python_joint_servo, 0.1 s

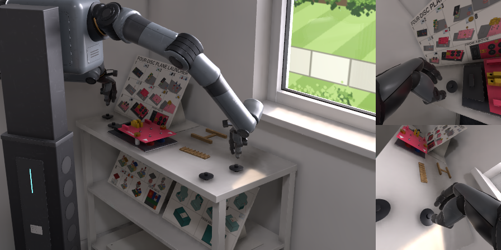R joints -41 75 -13 71 -19 42 62, 249 -597 74, 0 1 -100, 88 48 0, 21, tips 17 28 123, 25 66 125, 6 65 124, -13 40 67. L joints 23 32 -66 112 -3 -83 82, 471 33 139, 0 0 -100, -99 -11 1, 28, tips 17 -25 123, 26 -69 124, 6 -70 125, -13 -41 66. Torso joints 774. Base. Camera -1542 -1036 849, 89 31 -34, 33 -94 0
right.servo_j([-0.718, 1.304, -0.226, 1.236, -0.328, 0.729, 1.088])
right.gripper.move(0.021)
right.move_thumb(0.017, 0.028, 0.123)
right.move_index(0.025, 0.066, 0.125)
right.move_middle(0.006, 0.065, 0.124)
right.move_ring(-0.013, 0.040, 0.067)
left.servo_j([0.409, 0.564, -1.155, 1.947, -0.045, -1.450, 1.431])
left.gripper.move(0.028)
left.move_thumb(0.017, -0.025, 0.123)
left.move_index(0.026, -0.069, 0.124)
left.move_middle(0.006, -0.070, 0.125)
left.move_ring(-0.013, -0.041, 0.066)
torso.move(0.774)
base.move(0.000, 0.000, 0.000)

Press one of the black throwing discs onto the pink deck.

right.servo_j([-0.722, 1.306, -0.225, 1.240, -0.330, 0.723, 1.089])
right.move_thumb(0.017, 0.028, 0.124)
right.move_middle(0.006, 0.066, 0.124)
left.move_index(0.025, -0.070, 0.124)
left.move_middle(0.006, -0.069, 0.125)
left.move_ring(-0.013, -0.041, 0.067)
